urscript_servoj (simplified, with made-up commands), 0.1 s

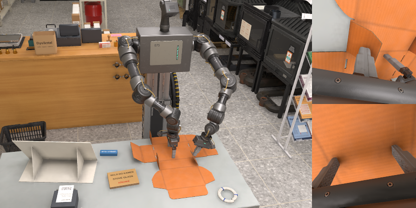R joints 62 -5 -108 56 -62 -15 61, 475 -8 835, 0 0 -100, -100 -1 0, 108. L joints 69 17 -111 58 -40 14 -43, 580 117 882, 0 -41 -91, 1 -91 41, 0. Torso joints 928. Base. Camera 2012 -449 2162, -84 18 -52, 18 98 4
right: servoj([1.0852, -0.0882, -1.8866, 0.9818, -1.0823, -0.2563, 1.0732])
right: rq_move(5)
left: servoj([1.2108, 0.2936, -1.9376, 1.0199, -0.6924, 0.2421, -0.7574])
left: rq_move(255)
set_torso([0.928])
set_base([0.000, 0.000, 0.0000])

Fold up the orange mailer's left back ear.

right: servoj([1.0703, -0.0978, -1.8985, 0.9415, -1.0615, -0.2441, 1.0477])
right: rq_move(4)
left: servoj([1.1369, 0.2335, -1.9293, 0.8744, -0.6152, 0.3290, -0.8069])
set_base([0.000, 0.000, 0.0002])
